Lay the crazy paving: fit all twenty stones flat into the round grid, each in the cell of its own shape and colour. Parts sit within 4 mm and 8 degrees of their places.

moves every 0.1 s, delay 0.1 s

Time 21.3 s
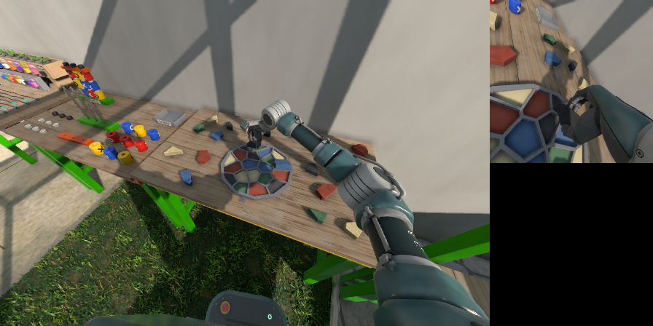C548 R509620393500600499466501594030t515524624i523570625m507568625r490543556l478542551e565579305

R488507508501505500500
hold
R499501500501501499500
hold
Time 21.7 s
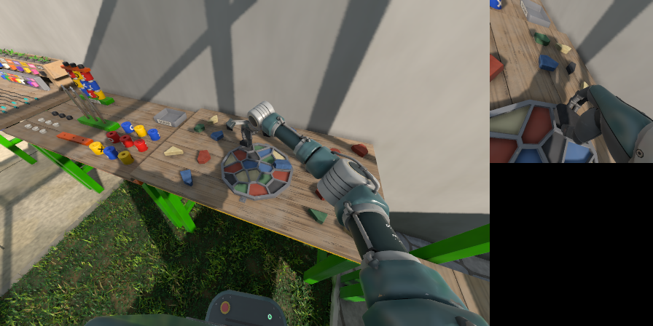C548 R504622396500600500473500596030t515524624i523570625m507568625r490543556l478542551e561579306

hold
R500503499
R500507499500499500500
R500510499e499501500
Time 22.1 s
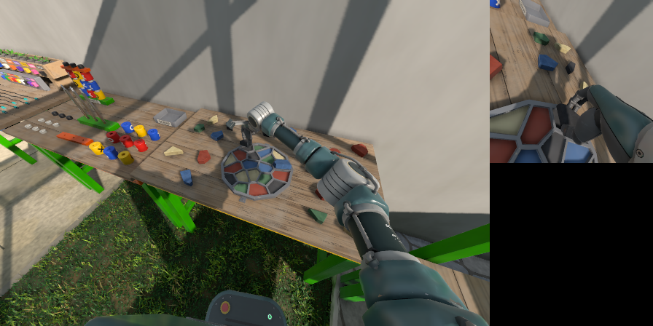C548 R504623397500600500473500596030t515524624i523570625m507568625r490543556l478542551e561580306

R500511499
R500510499
R500510499t502518496i499491498m499491497
R499507499t501506499i500497499m500497499
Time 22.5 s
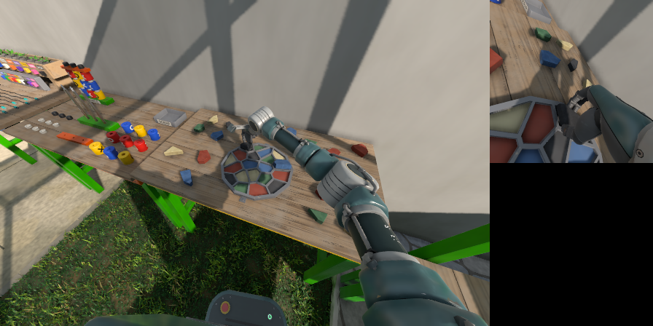C548 R505627397500600500473500596030t515524624i523570625m507568625r490543556l478542551e561581306

R499504499t500501500i500499500m501500500
Rt500501500i500499500m501500500
Ri500499500m500499500
Rt500505500r500497510l501497508
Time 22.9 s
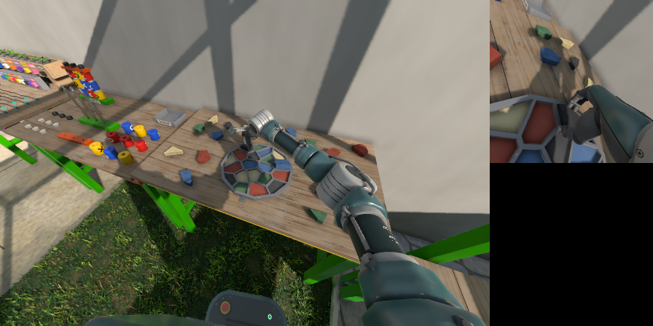C548 R505629397500600500473500596033t515522624i523571625m507570625r490543556l478542551e560582306

Rt501510498i500497499m499496499r500498508l501498507
Rt501514497i500494499m499494498r500500503l500500503
Rt501512497r500500497l500500498
Rt500505499i500497500m500497499r500500499l500500499
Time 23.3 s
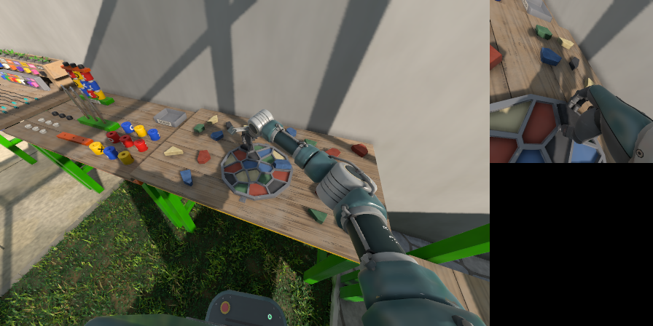C548 R505629397500600500473500596031t515524624i524572625m506570625r490541562l479540556e560582306

Rt500499500i499500500m501500500r500499501l500499501
R499498499t500498500i500501500m500501500r500500502
R499494499t500498500i500502500m500502500
R499488499t500499500i500501500m500501500
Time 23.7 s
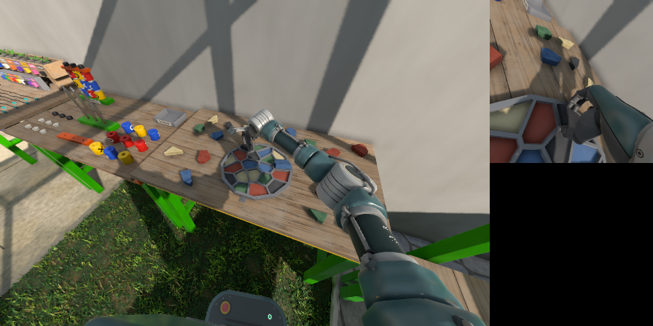C548 R505629397500600500473500596035t515522624i524573625m507571625r490540563l478539557e561581306

R500482499t500499500i500501500m500501500
R506481498500502500500t500493500i500507500m500507500r500500501l501500501
R515483498500506500500t500488500i500512500m500512500r500500502l501500502
R530488497500511500500t500484500i500516500m500516500
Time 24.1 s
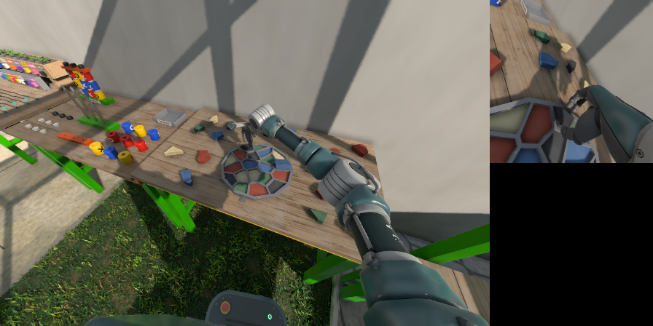C548 R506622396500600500475500597044t515518625i524577625m507576625r490540564l479539557e564579306

R545493495500515500500t500486500i500514500m500515500r500500502
R557498494500519500500i500508500l500500501e533500488
R563499493500522500500i500502500e534499486
R566499493500523500500e531500486
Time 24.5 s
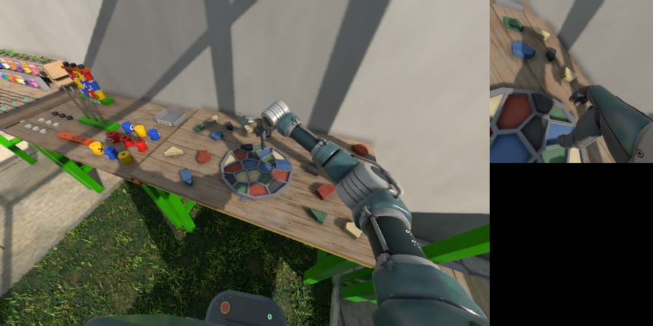C548 R526620395500600500498500600076t515502625i524593626m507592625r490540566l479539559e577579301

R566500493499523499500e528499485
R566500493499523499500
R566499494500523500500
R566499493500523500500
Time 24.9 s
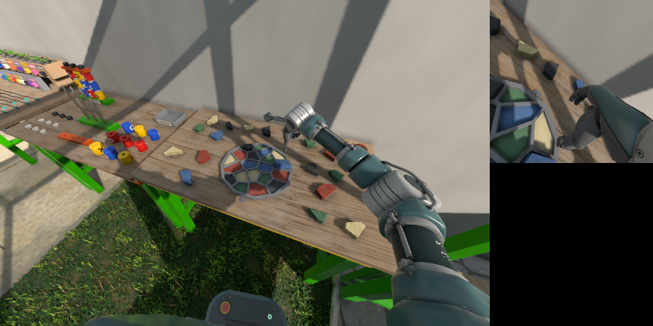C548 R554620392500600500531500595077t515501625i524592626m507593625r490540566l479539559e588579295

R566500493500523499500
R566500493500523499500e515493491
R565501494500522499500
R560503494500521499500
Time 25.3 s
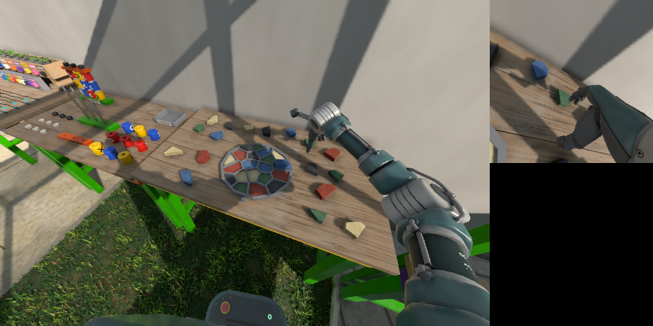C548 R582620390500600500561500579077t515501625i524592626m507593625r490540566l479539559e595577290

R550510494500518500500
R536513496500513500500
R521512497500507499500
R508508498500503499500
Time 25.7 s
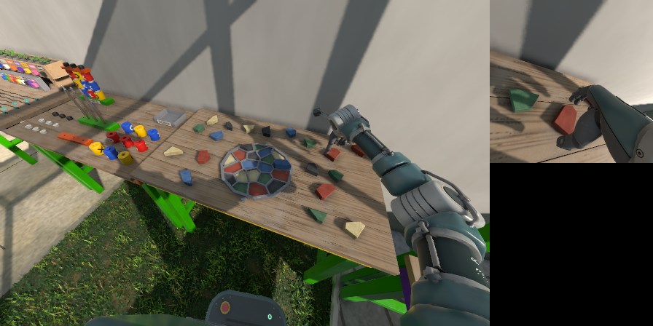C548 R602624389499600500577501563076t515501625i524592626m507593625r490540566l479539559e595578289

hold
hold
hold
hold
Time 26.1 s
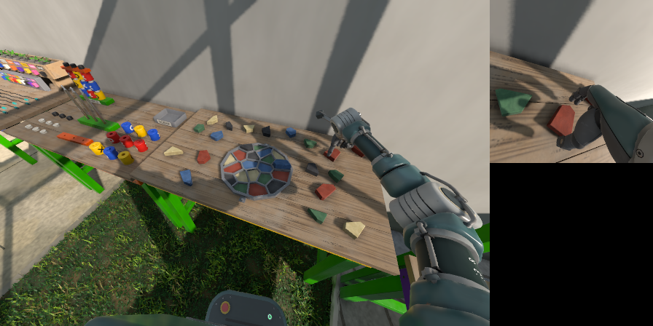C548 R603626388500600500578500562076t515501625i524592626m507593625r490540566l479539559e595578289

R500503500
R501506500t500502500i500498500m500498500
R501508499t501506500m500497500
R500508499t500501500i500499500m500498500
R499507499t500503500i500498500m500498500
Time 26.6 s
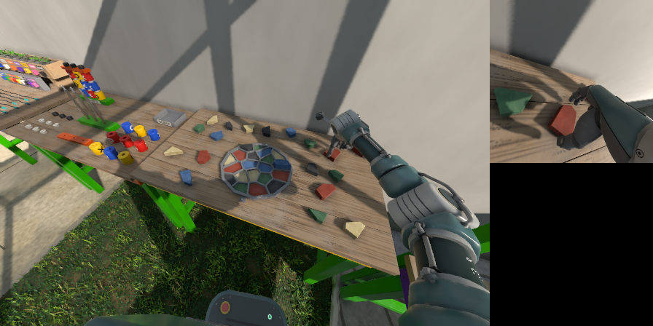C548 R604629388500600499578500562071t515505625i524591626m507591625r490540566l479539559e595579289

R499504499t500511500i500494500m500494499r500500498l500501498
R499502499t500504500i500496500m500495500r499500500l500501500
Rt500498500i500496500m500495500r500500501l500500501
Ri500496500m500500501r500500501
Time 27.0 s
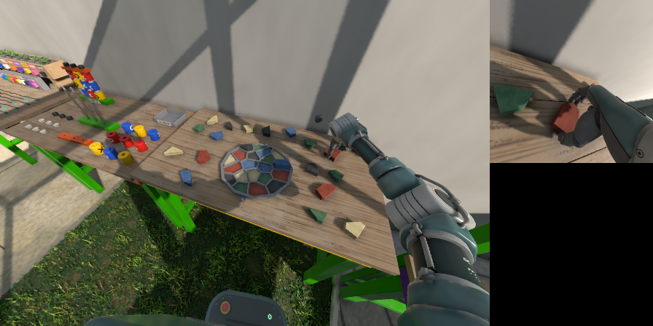C548 R604631389500600500578500562063t515509625i524587626m507587625r490540565l479540559e595580289

Ri500496500m500501500
Rt500502500i500499500m500498500
Rt501515500i500495500m500492499r500500498l500500498
Rt502527497i499489499m499486498r500500497l501500497
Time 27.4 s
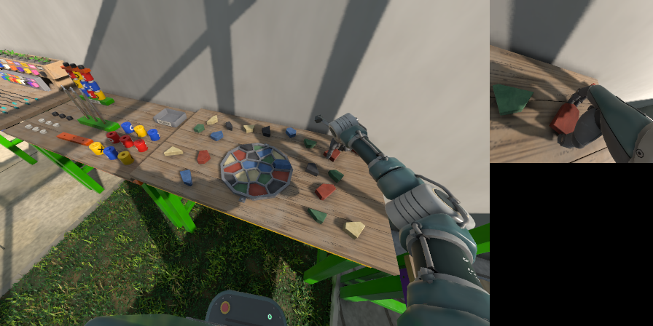C548 R604631389500600500578500562063t515506625i524584626m507585625r490540566l479539560e594580289

R499494499t502532495i499485499m499485497r500500497
R499489499r500500497l501501497
R499481499t501532494i498482498m500482496r500500497
R497476498501498500500t501530494i498483497r500500497l500500498
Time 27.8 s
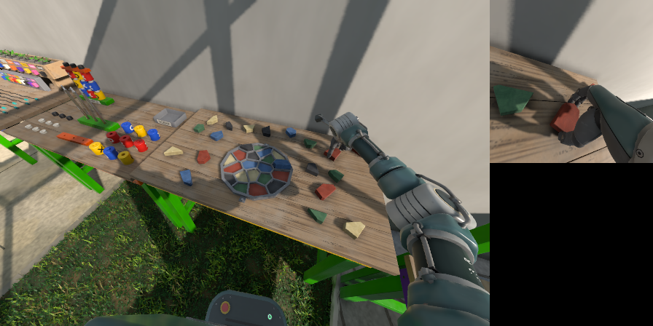C548 R604629388500600500578500562058t515510625i524583626m506584625r490540562l479540556e595579289

R492473496500493500500t501528495i498484498m500484497r500500497l500500498
R484476492500486500500t502527495i499486498m500485497l500500498e514491490
R474482487500476500500t502525496i499488498m501487497r500501497l500501498
R464489482500466500500t501522497i499490499m501489498l500501498
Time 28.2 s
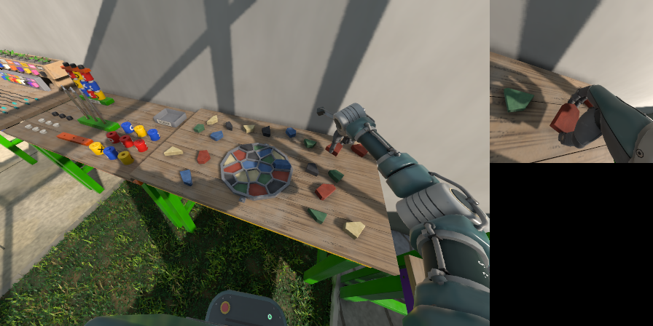C548 R599619386500600500568500573058t515509624i524582625m506583625r490540559l479540553e601576284

R457495479500460500500t501519498i499492499m500490498
R454498478500457500500t501516499i499493500m500492499r499501499l500501499
R453499478499456501500t501514499i499494500m500493499l500501499
R453499478499456501500r500501499
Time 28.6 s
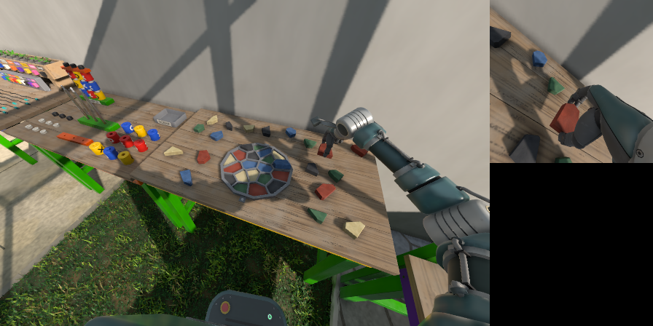C548 R582617378501600500518500598059t515508624i524582625m506583626r490542557l478541552e608577276

R454499478500456501500t500516499i499492499m500492498r500501499e505500493
R453500478500456501500t500519498i499491499m500490498e502500497
R454499478500456501500t501520498i499490499
R453499478500456501500i499491499r500501500
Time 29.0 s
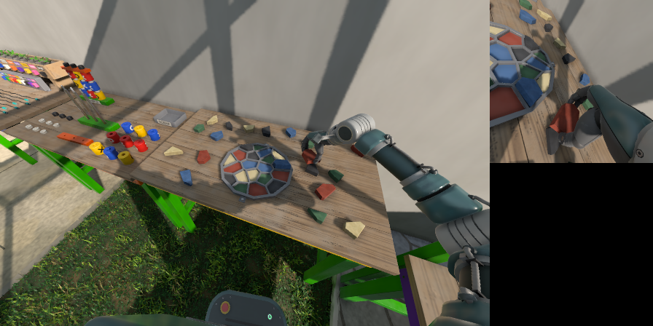C548 R563617369501600500456500590059t514508624i524582625m506583625r490542556l478542551e609578274

R453502478499456501500
R454505479499457501500
R460507482500462501500
R468509485500470500500
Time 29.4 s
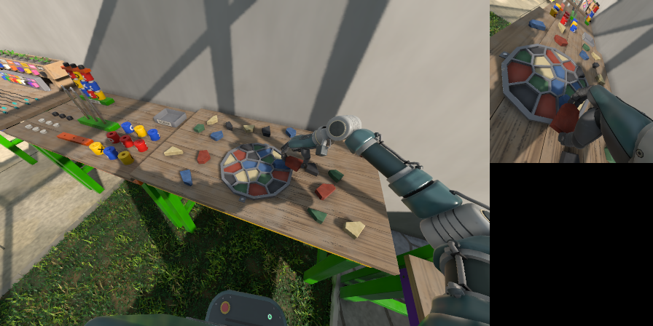C548 R545619360500600500412500548059t515509624i524582625m506583625r490543556l478542551e603581280

R480508490500481500500
R489506494500490500500t501519498i498492499
R496503497
hold
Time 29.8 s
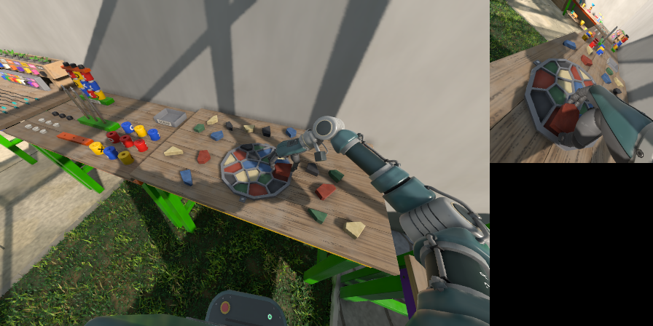C548 R538622357500600500403500524059t515508624i524582625m506583625r490543556l478542551e600583283

hold
hold
R499502499499500500500
R498506499
R498510499
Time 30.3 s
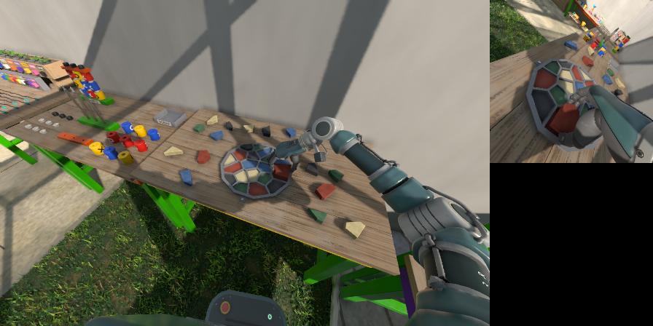C548 R538623357500600499403500524059t515509624i523582625m506583625r490543556l478542551e600583283

R499511499
R499510499
R499509499t501515499i499493500m501492499
R499506499t500505500i500498500m500497500
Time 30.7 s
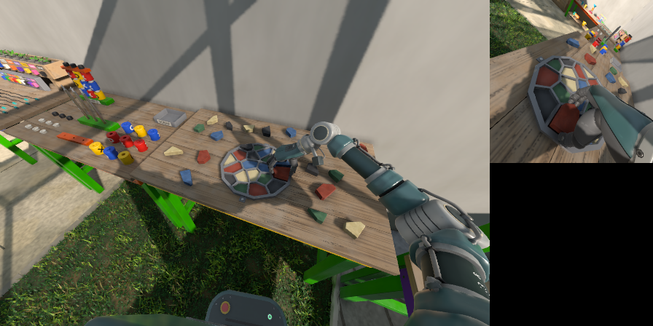C548 R538628357500600499403500524059t515508624i523582625m506583625r490543556l478542551e599585282

R499504499t500501500i500499500m500499500
Rt500501500i500499500m500499500e501498500
Rt500503500r500497510l501497509
Rt501509500i500497500m500497500r500497509l501497508
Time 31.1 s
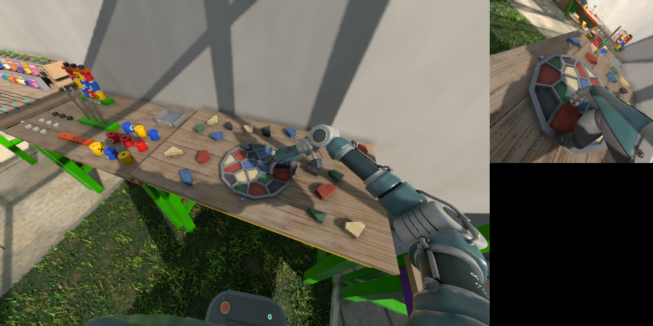C548 R538629357500600500403500524061t515506624i524582625m506583625r490543556l478542551e600585282

Rt501516499i499494499m500494499r500499504l500499504
Rt501514499r500500498l500500498
Rt500504500i500499500m500498500r500500498l500500498
R499499499t500498500i500501500m500501500
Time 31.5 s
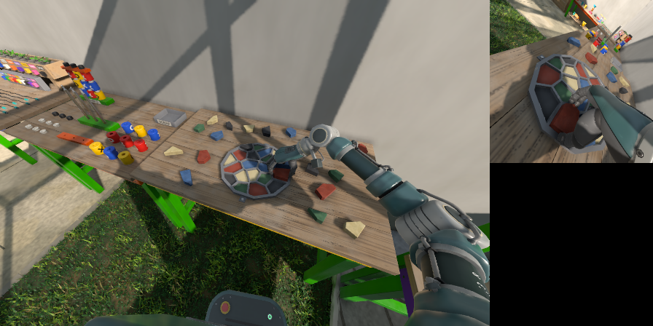C548 R538629357500600500403500524059t515508624i524582625m506583625r490540562l478539556e600585282

R499496499t500497500i500502500m500502500
R499491500t500499500i500500501m500500501
R499484499i500501500m500500501
R501480497500499500500t500497500i500504500m500504500
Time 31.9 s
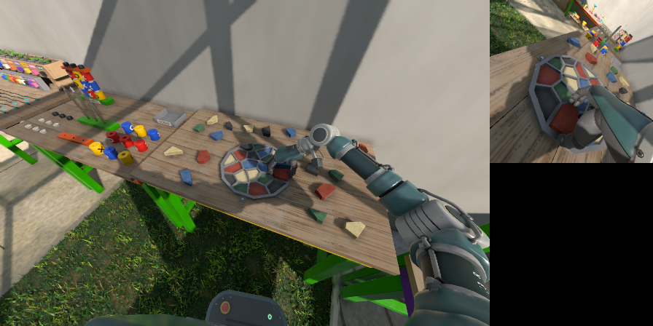C548 R538627357500600499403500524063t515505624i524584626m506584625r490540562l478539556e600584283

R507481491500496500500i500506500m500506500r500500502l500500502
R516485482500492500500t500499500i500505500
R528490469500487500500r500500502
R538495458500482500500r500500502l501500502
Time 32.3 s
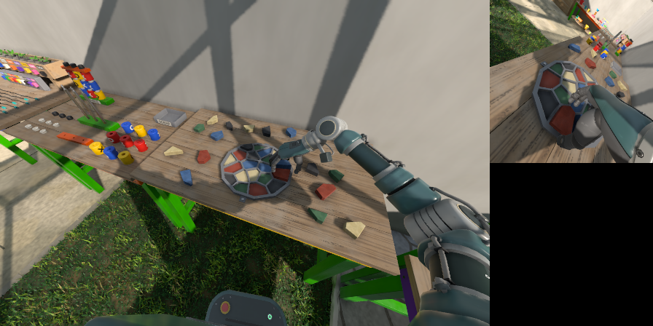C548 R543620352500600500401500516071t515503624i524589625m506589626r490540564l478539558e605581278

R545499451500478500500
R549500448500476500500e526490462
R550500446499475500500r500500501e525487460
R550499446499475500500
